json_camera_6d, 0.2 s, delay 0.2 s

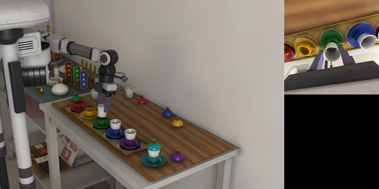R -170 57 1740, -13 95 29, 59 30 -75, 46. Base. Camera 1555, 1 -93 -37
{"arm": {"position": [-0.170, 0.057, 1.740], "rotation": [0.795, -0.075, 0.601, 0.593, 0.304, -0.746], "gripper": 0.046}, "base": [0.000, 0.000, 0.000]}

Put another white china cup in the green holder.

{"arm": {"position": [-0.170, 0.067, 1.742], "rotation": [0.797, -0.083, 0.599, 0.592, 0.304, -0.746], "gripper": 0.040}, "base": [0.000, 0.000, 0.000]}
